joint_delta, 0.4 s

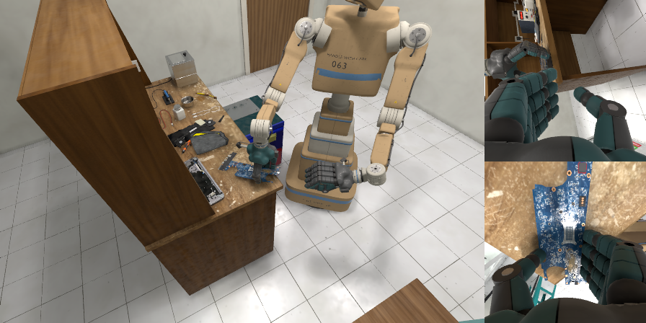R joints 42 20 70 -159 109 9, 620 -306 30, 0 1 -100, -100 4 0, 72, tips 0 -53 180, 43 45 184, 14 45 184, -14 45 184, -43 45 184. L joints 34 1 56 74 -73 -88, 608 -70 13, 13 -93 -35, -5 34 -94, 31, tips 0 31 181, 43 -26 183, 14 -26 183, -14 -26 183, -43 -26 183. Torso joints 456. Camera 1354 -89 953, -62 -26 -74, -32 95 -7

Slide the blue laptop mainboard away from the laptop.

R500495504497504483485t500505500i500497500m500497500r500497500l500497500 L500500500500500501499t500498500i500499500m500499500r500499500l500499500
